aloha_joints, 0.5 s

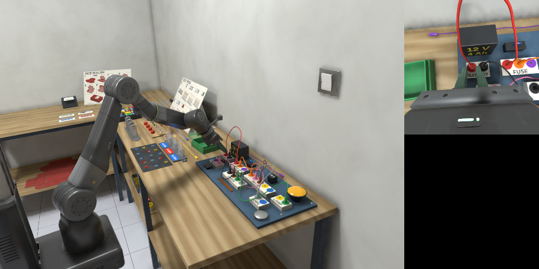R joints -16 43 76 -26 30 40, 749 83 869, 58 -6 -81, -10 -100 0, 20. Torso joints 314. Base. Camera 52 -1012 1483, 44 81 -38, 87 -49 -6
[-0.274, 0.752, 1.318, -0.445, 0.522, 0.698, 0.18, 0.314, 0.000, 0.000, 0.000]

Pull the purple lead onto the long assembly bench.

[-0.267, 0.596, 1.202, -0.173, 0.903, 0.656, 0.18, 0.314, 0.000, 0.000, 0.000]
